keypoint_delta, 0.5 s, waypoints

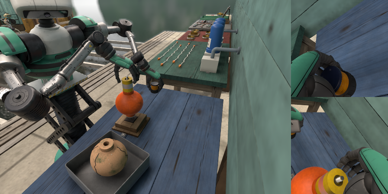R -97 337 700, 2 100 2, 100 -3 8, 61, tips 15 8 124, 21 85 126, 4 84 126, -12 79 122, -28 84 110. L 42 507 910, 0 100 0, -98 0 17, 42, tips 15 -19 124, 21 -77 125, 4 -76 126, -12 -69 121, -27 -72 109. Base. Camera 1335, -2 53 85, 100 3 0

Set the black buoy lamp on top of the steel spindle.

R480450440481501498519499502t500491500i500510500m500510500r500515500l501512497 L489390480516500482488500518t503465489i499522495m501514496r500500500l500500500 B500500500
